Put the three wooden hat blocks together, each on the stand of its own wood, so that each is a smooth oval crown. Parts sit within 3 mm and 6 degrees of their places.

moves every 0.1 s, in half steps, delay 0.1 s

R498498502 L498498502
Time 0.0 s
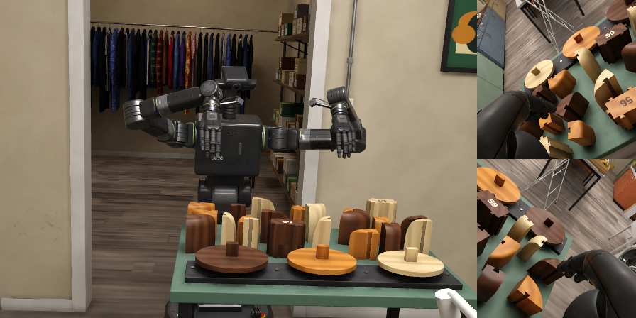C511 R482583704500600500509500400096t515488623i521606624m504606625r487607622l472604602e405560745 L594583731500600500491500600096t515512623i521394624m504394625r487393622l472396602e627582807

R498494502 L498492504
R498482504e502488502 L498482504e498494496
R498468506498500500500e502476506 L498468504498500500500e496484496
R498456506e501462510 L496456504e496470498
R496450506e503454512 L498448506e494462496
R496442502e505450512 L498440504e493458489
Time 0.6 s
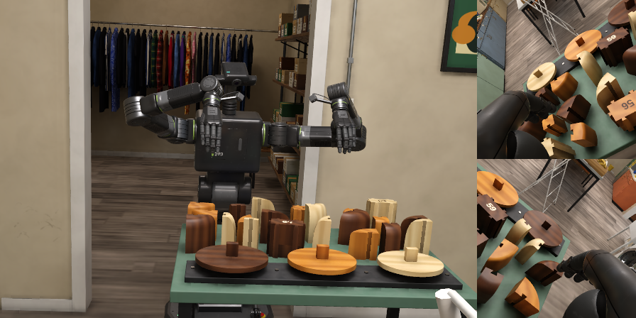C511 R482578704500600499509499400096t515488623i521606624m504606625r487607622l472604602e406555746 L594578732500600499491501600096t515512623i521394624m504394625r487393622l472396602e626579807

R498442500e505450512 L498442502e491460487
R498454500e503456510 L498454500e494462496
R498456502e503458508 L496456500e494462498
R498456502e501458508 L496454502e496460500
R498452502e503454508 L498452502e494460498
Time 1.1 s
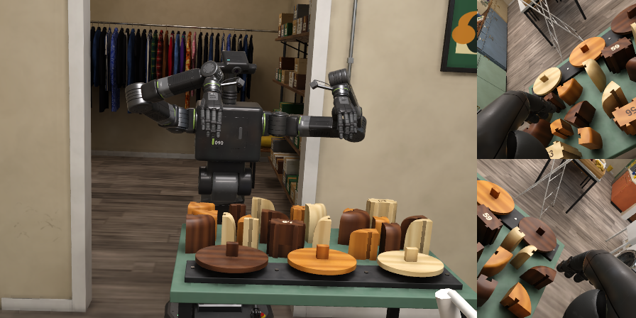C511 R481565704500600500509500400096t515488623i521606624m504606625r487607622l472604602e407543749 L594565732499600500491500600096t515512623i521394624m504394625r487393622l472396602e624569805

R498454502e501454508 L498452502e496460500
R498454502e501454508 L498454500e496458498
R498462500e502460506 L498460500e498462500
R496464500e502464504 L498464502e496468500
R498460502e502460504 L496458502e496466498
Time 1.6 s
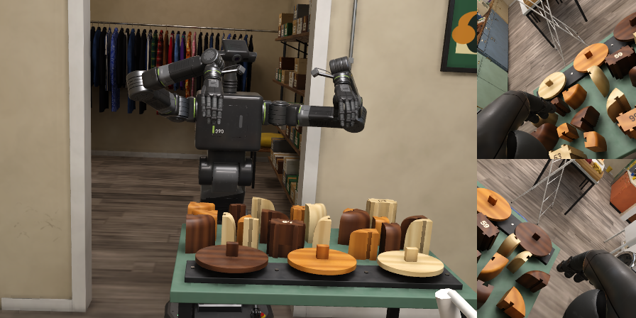C511 R482554704500600500509500400096t515488623i521606624m504606625r487607622l472604602e407532751 L594554732500600500491500600096t515512623i521394624m504394625r487393622l472396602e623558804

R498456502e502456504 L496456502e496462496
R498458502e502458504 L498456502e496462496
R496460502e502462502 L498460502e496466496
R498458502e502460502 L498458502e496466494
R498462502e502462500 L498460500e496468494
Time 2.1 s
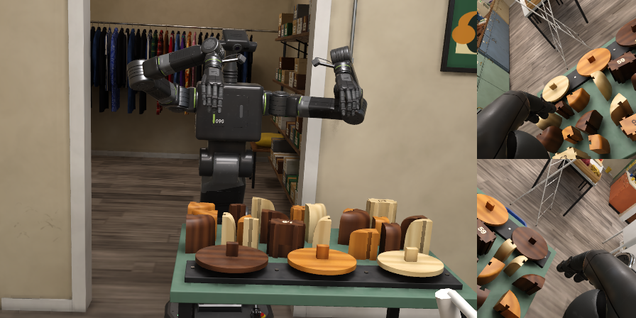C511 R482544704500600500509500400096t515488623i521606624m504606625r487607622l472604602e408522752 L594544731500600499491500600096t515512623i521394624m504394625r487393622l472396602e622550803

R498468502e500464500 L498466500e498470498
R496478502e498476498 L498478502e498480498
Re500490498
R496498502502500500500 L496498504502500500500
hold
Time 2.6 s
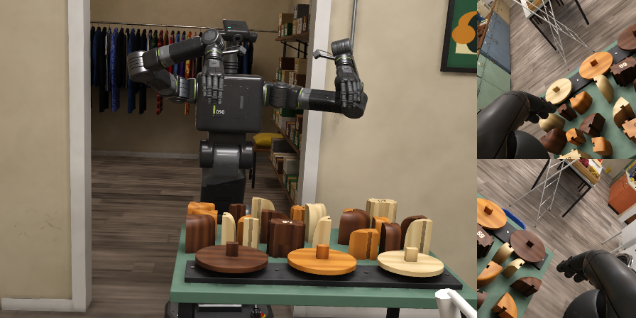C511 R482538703500600500509500400096t515488623i521606624m504606625r487607622l472604602e407515752 L594538731500600499491500600096t515512623i521394624m504394625r487393622l472396602e622544803

hold
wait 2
L498496502
R498498502 Li501500500r500516501l500505502
Li502500500m501500500r500543492l502529507
Lm502500500r502563465l506558492
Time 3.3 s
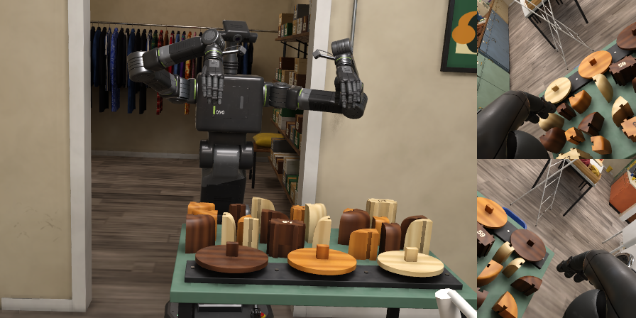C511 R482538703499600500509501400096t515488623i521606624m504606625r487607622l472604602e407515752 L594538731499600500491500600096t515512623i521394624m504394625r488396622l472397603e621544802

Li502500500r503549448l507559464
Lr502524456l505535455
Lr501504479l501508466
Ll500499486
Lr500500498
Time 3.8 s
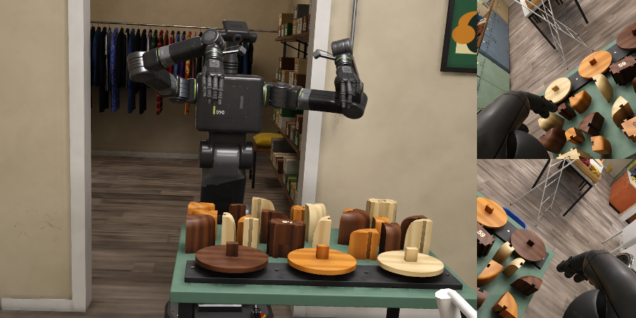C511 R482538703499600500509501400096t515488623i521606624m504606625r487607622l472604602e408515752 L594538731499600500491500600096t515512623i524395624m506394625r490460570l478461565e621544802

R498498504500500498500 Lr500499496l501500497
R502502506502500494500 Ll500500498
R507508511507500486500 Lr500500498
R515512515512500479500e490512499
R521516520518502471500e484516501
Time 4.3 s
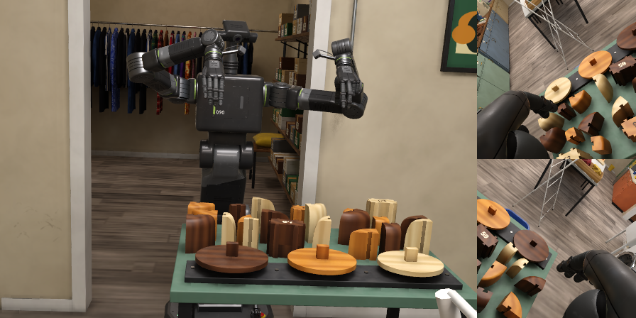C511 R483539704504600502509502400096t515488623i521606624m504606625r487607622l472604602e407516751 L594538731499600500491500600096t515512623i524395624m506394625r490460566l479461560e621544802

R526518524523504464500e482522501
R530516530529504454500e478532500
R534510536536508446500e474536502
R535502541542510441500e470542504
R535492543549514435500e465546508
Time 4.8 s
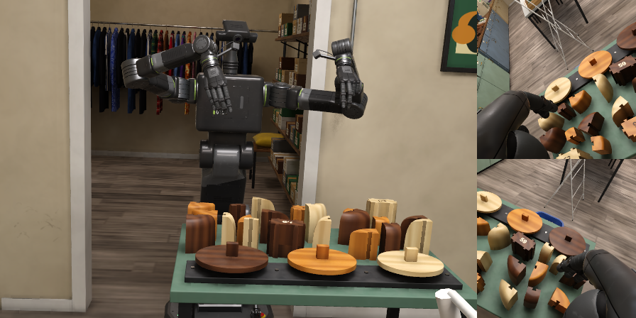C511 R492543711537590523509521403096t515488623i521606624m504606625r487607622l472604602e402523752 L594538731499600500491500600096t515512623i524395624m506394625r490460566l478461560e621544802

R531478542557518430500e461550511
R523462540565522426500e459552515
R512444533576526423500e457558519
R497432520582528420500e454558525
R480420503590532418500e452556531
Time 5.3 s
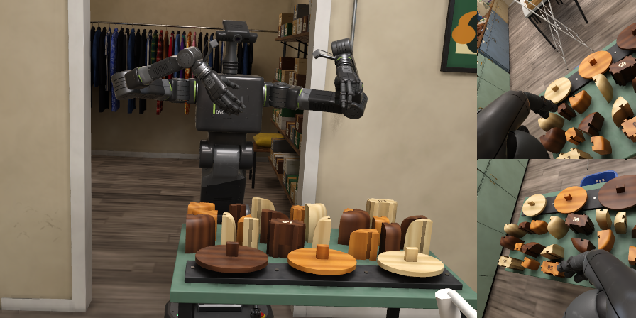C511 R501535722582534546519559422096t515488623i521606624m504606625r487607622l472604602e392535755 L594538731499600500491500600096t515512623i524395624m506394625r490460566l478461560e621544802

R459416485598532419500e453556535
R438418466604532419500e451554541
R416426446610532418500e451552547
R395444430614532418500e452550551
R377462419616530418500e454544555
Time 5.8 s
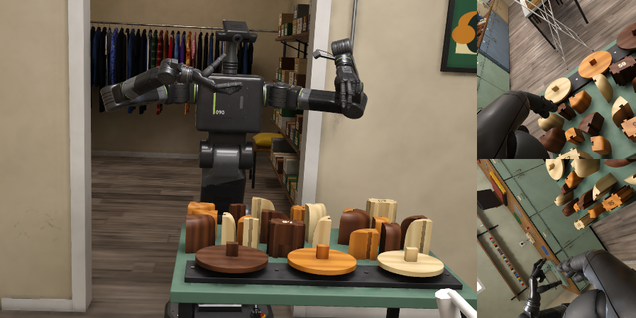C511 R493514716586452516551581470096t515488623i521606624m504606625r487607622l472604602e380548764 L594538731499600500491500600096t515512623i524395624m506394625r490460566l478461560e621545802

R364492412618528418500e454536559
R356518414618528416500
R349548417620528416500
R354574432616528416500
R359596448612530418500
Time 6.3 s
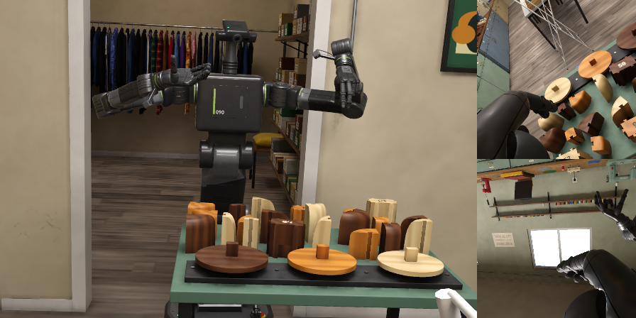C511 R455512690527441424596523516096t515488623i521606624m504606625r487607622l472604602e369556778 L593538731499600500491500600096t515512623i524395624m506394625r490460566l478461560e621544802

R372614469608530419500
R385622488604532423500
R401626509597532429500e474492554
R416626528593534432500e476488552
R431622545587536438500e481484547
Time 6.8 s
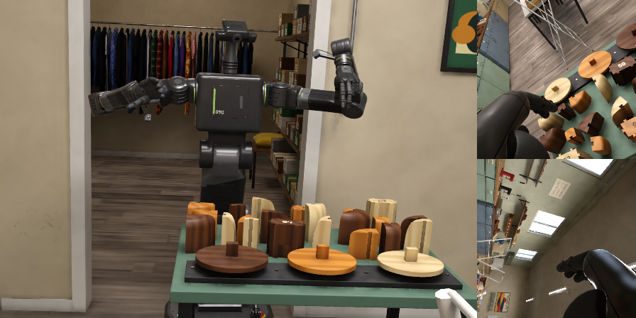C511 R422543681488526404587456478096t515488623i521606624m504606625r487607622l472604602e360556794 L593538731499600500491500600096t515512623i524395624m506394625r490460566l478461560e621544802

R440612556582538444500e483480543
R443604564578540451500e485478539
R445592566573542459500e488478533
R447576566564542468500e490476527
R453560563556538476500e492480524
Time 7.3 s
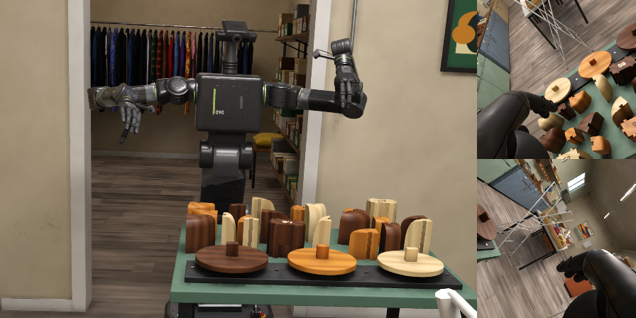C511 R406574697490586449547459422096t515488623i521606624m504606625r487607622l472604602e356551804 L593538731499600500491500600096t515512623i524395624m506394625r490460566l478461560e621544802

R460548559547534481500e495486520
R468536552541528485500
R475526546535524488500
R481518539529520492500
R488512529520514495500
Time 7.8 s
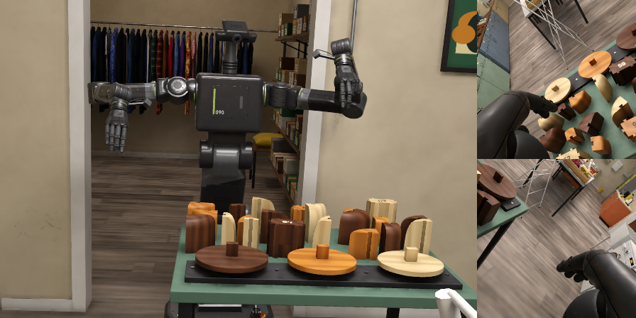C511 R397586712498599489517490402096t515488623i521606624m504606625r487607622l472604602e354546809 L593538731500600500491500600096t515512623i524395624m506394625r490460566l478461560e621544802

R493508520512508497500
R497504510506504498500
hold
hold
hold
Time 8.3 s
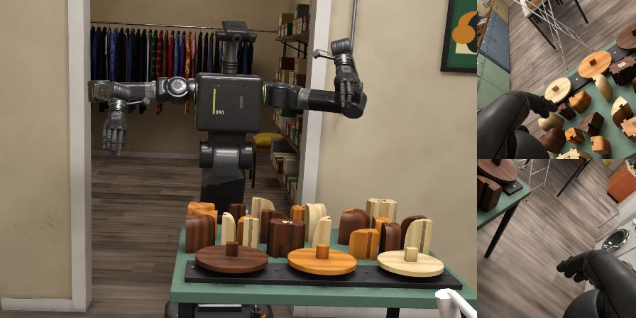C511 R395589717500600500510500400096t515488623i521606624m504606625r487607622l472604602e354545810 L593538731500600500491500600096t515512623i524395624m506394625r490460566l478461560e621544802

hold
hold
R500496502
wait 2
R502498500
hold
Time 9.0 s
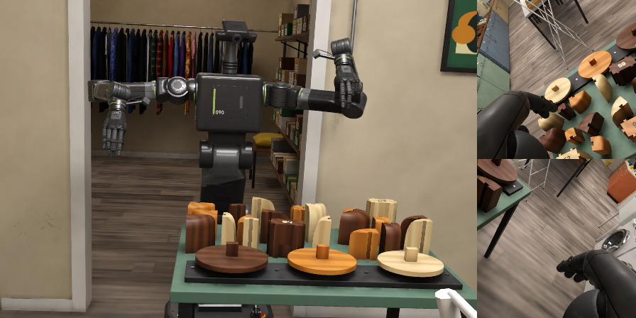C511 R395588717500600500510500400096t515488623i521606624m504606625r487607622l472604602e354545810 L593538731500600500491500600096t515512623i524395624m506394625r490460566l478461560e621544802

hold
L512480495e500486498
L527468486500502500500e500474496
L554484472498504500500
L573520461498506498500t500497501i500506501m500503500
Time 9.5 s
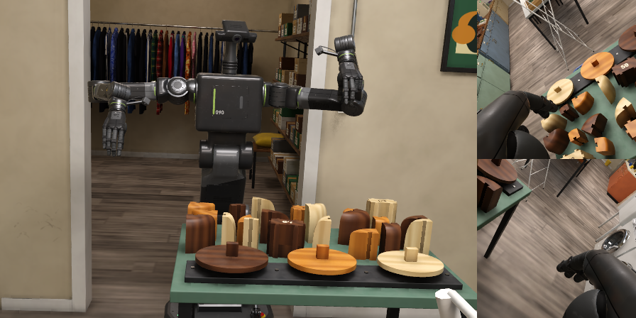C511 R395588717500600500510500400096t515488623i521606624m504606625r487607622l472604602e354545810 L597534729499600500492500600096t515512623i524395624m506394625r490460566l478461560e621542802

L579558459500506498500t500492501i500511501m500508500
L569582465500506500500t500488501i500514501m500512500
L558598470t500489501i500512500m500512500
L550602475498502500500t500488500i500504500m500512500
L546606477498504498500t500495500i500504500m500505500
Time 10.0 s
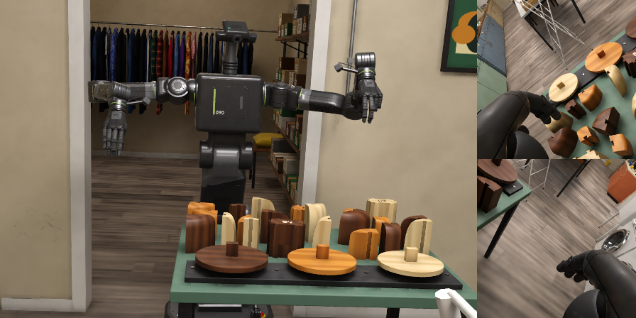C511 R396588717500600500510500400096t515488623i521606624m504606625r487607622l472604602e354545810 L613549721500600500496500600079t515501624i524409626m506405625r490460566l478461560e623546807

L542606479t500496500i500503500m500505500
L540606479500502500500t500497500i500502500
L537606481500502500500t500482499i499508500m500509499r500499498l501500498e503518520
L537610481t500498500i500501500m500501500r500500499l501500500e499522512
L535606482498502500500t501485499i500508500m500508499r500500498l500500499e497524508
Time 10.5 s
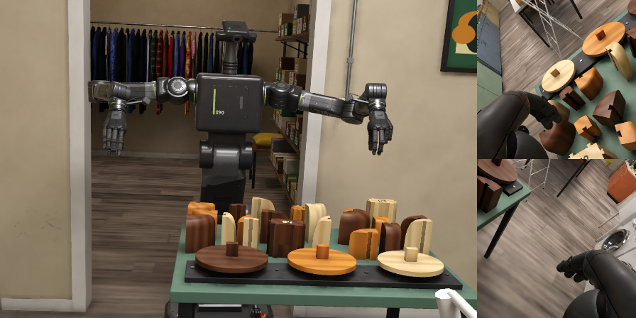C511 R396588717500600500510500400096t515488623i521606624m504606625r487607622l472604602e354545810 L624579715500600501499499600055t515486624i523416626m506416625r490460565l479461559e624553812

L533610482498504500500t500508500i500497500m500497501r500500501l500500501
L533606482i500497500
L531602484
L527594486500502500500
L519572489
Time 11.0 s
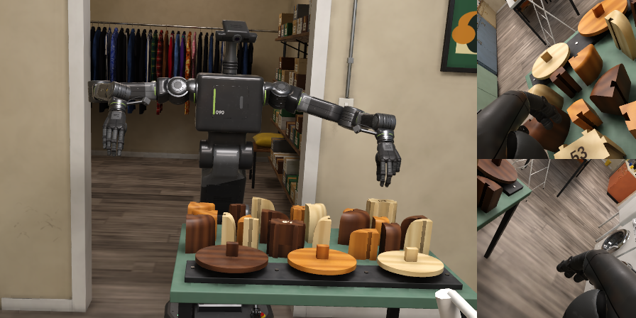C511 R396588717500600500510500400096t515488623i521606624m504606625r487607622l472604602e354545810 L632604711500600500501500600062t515491624i523415626m506415626r490460566l479461559e622561811

L508546495
L502520500
L500506502
hold
hold
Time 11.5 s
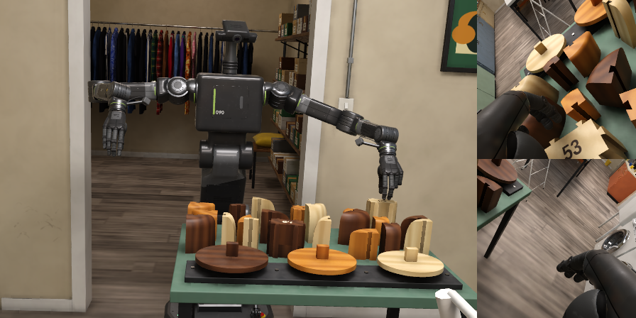C511 R396588717500600500510500400096t515488623i521606624m504606625r487607622l472604602e354545810 L635615709500600500502500600063t515492624i524414626m506414626r490460566l479461559e620565809

hold
hold
hold
L498496502
hold
L500496502
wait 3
L498516500
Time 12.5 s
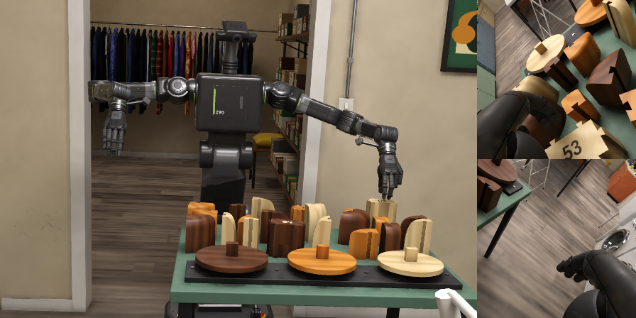C511 R396588717500600500510500400096t515488623i521606624m504606625r487607622l472604602e354545810 L634615709500600500502500600063t515492624i524414626m506414626r490460566l479461559e620565809

L498536500t500497500i500502500m500503500
L498550502t500494500i500504500m500505500
L498550502
L500540502t500495500i500504500m500505500
L498528500t500496500i500505500m500506500
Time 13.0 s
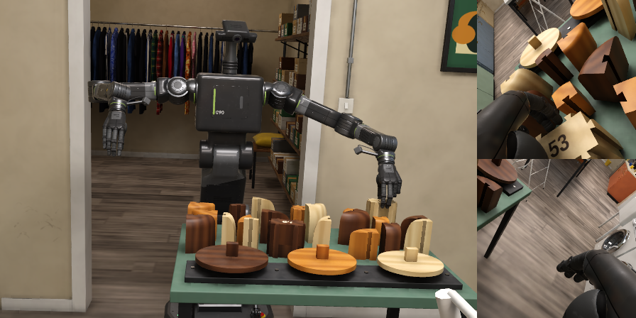C511 R396588717500600500510500400096t515488623i521606624m504606625r487607622l472604602e354545810 L634624709500600500502500600054t515487624i523418626m506419626r490460566l479461559e619568809

L500510500t500496500i500505500m500506500
Lt500496500i500505500m500506500
L500498502t500501500i500506500m501506500
Li500506500m501506500
Li500506500m500501499
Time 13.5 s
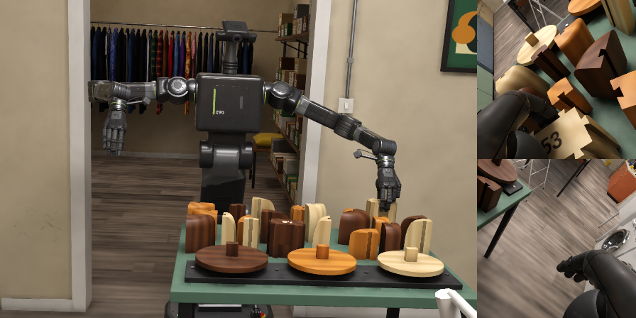C511 R396588717500600500510500400096t515488623i521606624m504606625r487607622l472604602e354545810 L634627709500600500502500600044t515485624i523425626m506426626r490460566l479461559e618570808

Li500506500
Lt500492499i500504499m500505498
Lt501475495i499511497m500514496r500500498l500500498
Lt503460488i498519494m499520493r500500497
Lt504456485i497521493m499522492l501500497
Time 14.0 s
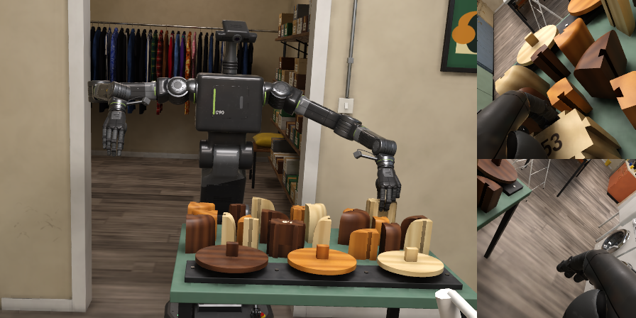C511 R396588717500600500510500400096t515488623i521606624m504606625r487607622l472604602e354545810 L634627709500600500502500600040t515484624i524429625m507429625r490460565l479461558e618570808

Lt504456484i497522493m499523491r500500497
L502486502500498500500r500500497l501499498
L504466504500496500500i498523493l501500498
L507434511498492500500r500500497l500500498
L513406521498484500500
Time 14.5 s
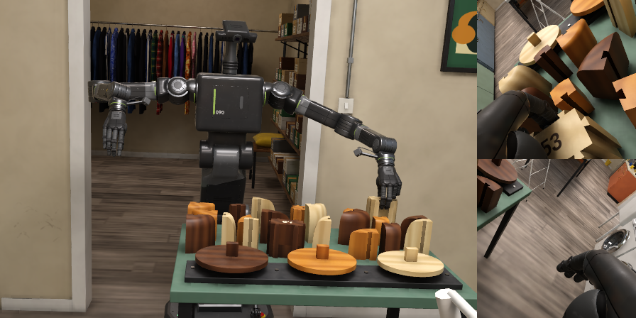C511 R396588717500600500510500400096t515488623i521606624m504606625r487607622l472604602e354545810 L635625710500600500500500600039t515483624i523429625m507429625r490460561l479460555e619569809

L518386529500478500500t505457484r500499497l500500498
L520384533500474500500
R498498502 L521388538500472500500
L525394542500468500500r499499498l500499498
L529412542500468500500
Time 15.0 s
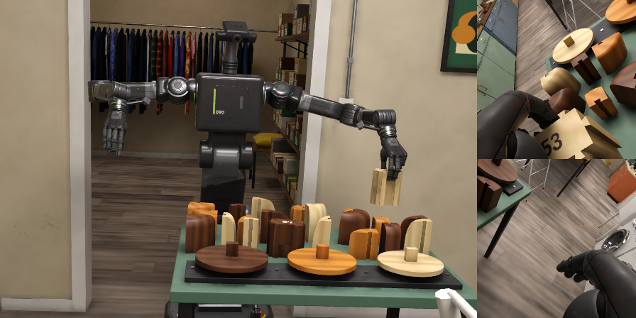C511 R396588717500600500510500400096t515488623i521606624m504606625r487607622l472604602e354545810 L640598717500600499479501598039t516483624i524430625m507429625r490459558l479460553e624558817

L529440542500466500500
L524478536502472500500r500499499l500499499
L514506525502482500500
L507514513500492500500
L502508504500496500500
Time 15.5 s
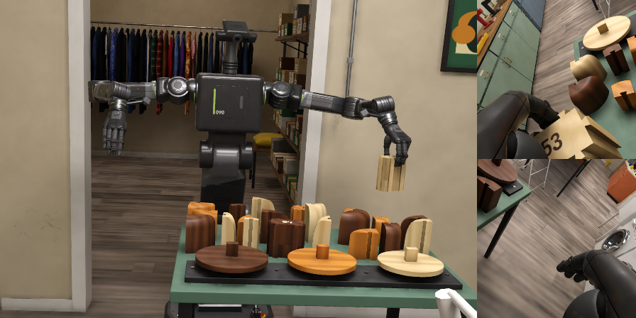C511 R396588717500600500510500400096t515488623i521606624m504606625r487607622l472604602e354545810 L645590726500600500458500591039t516483624i524430625m507430625r490458556l478459551e627551825

hold
hold
hold
hold
B505504495
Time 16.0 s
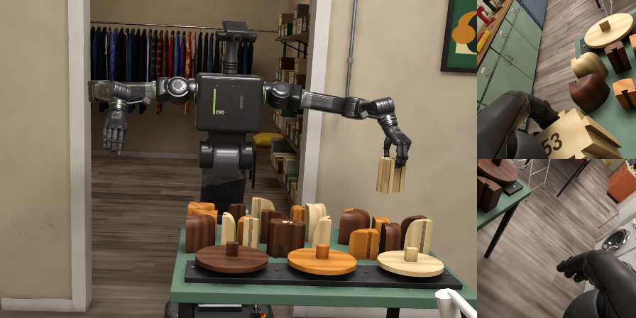C511 R396588717500600500510500400096t515488623i521606624m504606625r487607622l472604602e354545810 L646591726500600500457500590039t516483624i524430625m507430625r490458556l478459551e627551826

B514510487
B524518476
B534525468
B542531460
B549535454
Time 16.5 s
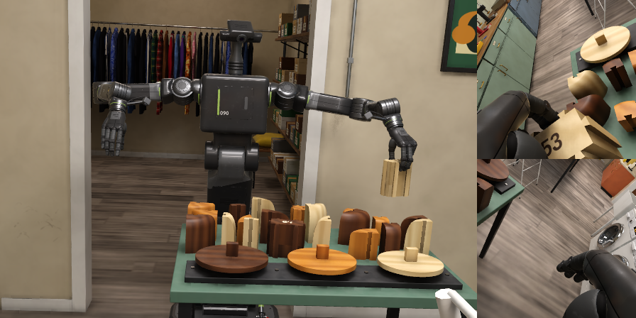C511 R396588715500600500502500400096t515488623i521606624m504606625r487607622l472604602e360546809 L646590706501600499463501593039t516483624i524430625m507430625r490458556l478459551e633551809

B553538449
B557540446
B556540447
B555539448
B551536452
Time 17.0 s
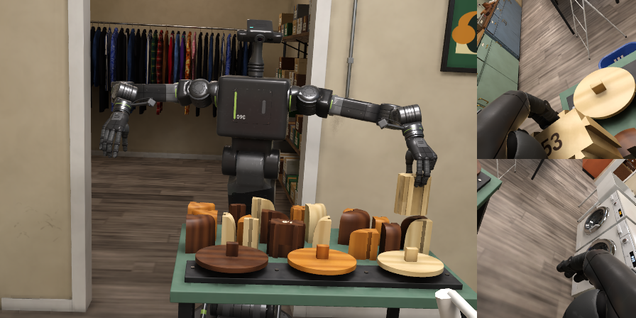C511 R398588707500600500486500401096t515488623i521606624m504606625r487607622l472604602e379545807 L643591658500600500479500598039t516483624i524430626m507430625r490458556l478459551e648551759

B545532457
B536526465
B528520473
B518513483
hold
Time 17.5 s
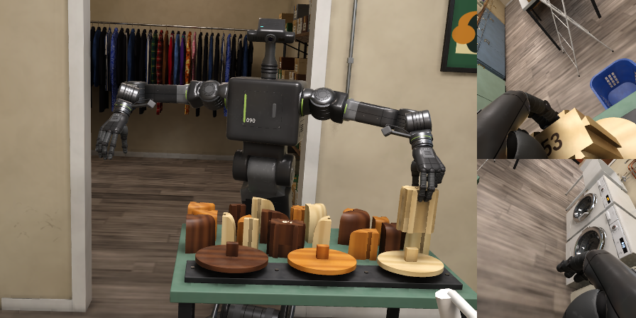C511 R397588700500600500472500404096t515488623i521606624m504606625r487607622l472604602e393544803 L632591615500600500494500600039t516483624i524430626m507430625r490458556l478459551e652551717

hold
hold
hold
hold
hold
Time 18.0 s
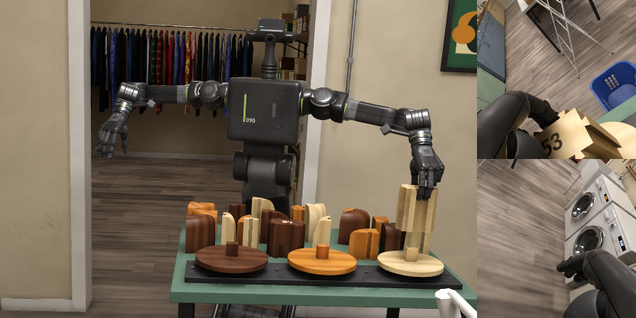C511 R397588701500600500471500404096t515488623i521606624m504606625r487607622l472604602e394545802 L631590614500600499494501600039t516483624i524430626m507430625r490458556l478459551e652551713

hold
hold
hold
hold
L494506494502502498500
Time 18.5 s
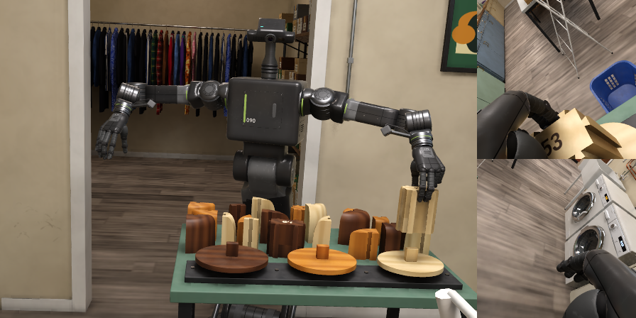C511 R397588700500600500471500404096t515488623i521606624m504606625r487607622l472604602e394545802 L631591613500600500494500600039t516483624i524430626m507430625r490458556l478459551e652551713

L489520485
L489536487
L496538496
L500532502
L500518502i498522493m498524490r500499500
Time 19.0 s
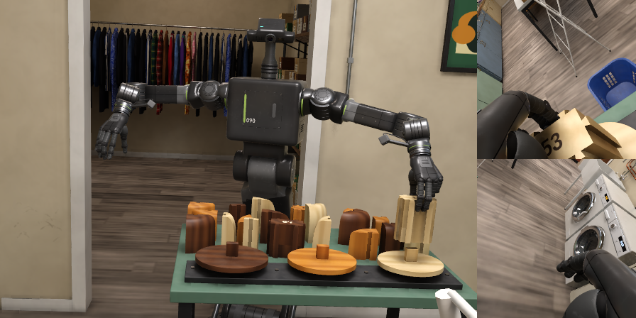C511 R397588700500600500471500404096t515488623i521606624m504606625r487607622l472604602e394545802 L630598611501600501495499600039t516483624i524430626m507430625r490458556l478459551e651554711

L500506502
L500500502
L498496502
hold
hold
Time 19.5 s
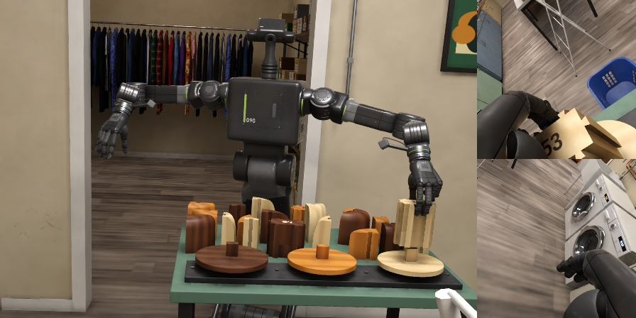C511 R397588701500600500471500404096t515488623i521606624m504606625r487607622l472604602e394545802 L630600612501600501495499600039t516484624i524430625m506430625r490457556l478459551e651555711

hold
L500496502500502500500
L500500500
L500504500
L498508500500502500500
L498506500
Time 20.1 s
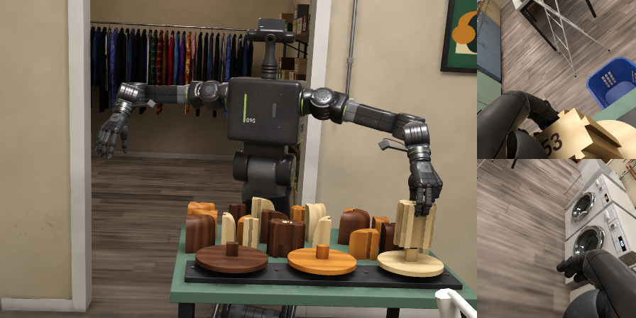C511 R397588701500600500471500404096t515488623i521606624m504606625r487607622l472604602e394545802 L630601611501600501496499600039t516484624i524430625m506430625r490457556l478459551e650555711

L498506502
L500504502
L500504502
L500500500
L498502502
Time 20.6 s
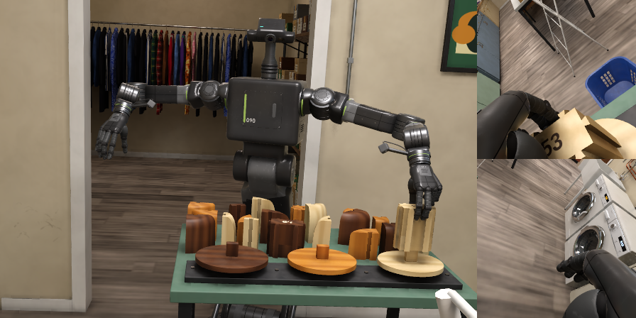C511 R397588701500600500471500404096t515488623i521606624m504606625r487607622l472604602e394545802 L630603611501600501497499600039t516484624i524430626m506430625r490457556l478459551e650555711

L498504502
L500508502
L500506500
hold
L498498502
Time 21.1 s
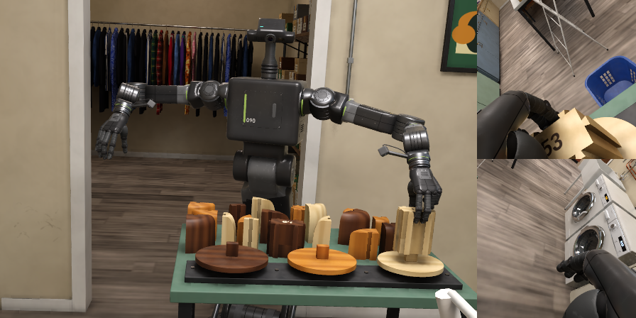C511 R397588701500600500471500404096t515488623i521606624m504606625r487607622l472604602e394545802 L630606611501600501497499600039t516484624i524430625m506430625r490457556l478459551e650556711

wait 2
L500496502
L500506502
L500516502
L498524502
L498528500t502466491i498517496m499518493
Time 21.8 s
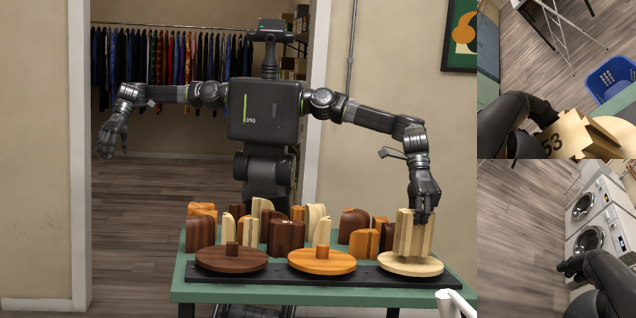C511 R397588701500600500471500404096t515488623i521606624m504606625r487607622l472604602e394545802 L630608611501600501497499600039t516484624i524430625m506430625r490457556l478459551e650557711

L498522500t500488498i499506499m500506498
L500514502t500501500i500499500m500499500
Lt500501500i500499500
L500498502t500501500i500498500m500498500
Lt500501500i500498500m500498500
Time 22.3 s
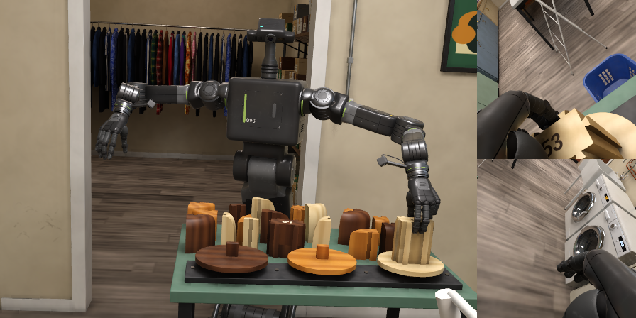C511 R397588701500600500471500404096t515488623i521606624m504606625r487607622l472604602e394545802 L630613611501600501497499600043t516486624i524428626m506428626r490457556l478459551e650558711

Lt500503500i500494500m500494500r500501501l500501501
Lt500506500i500490500m500490500r500500503l501502503
Lt499505500m500491500r500501504l501502505
Lt499502500r500502507
hold
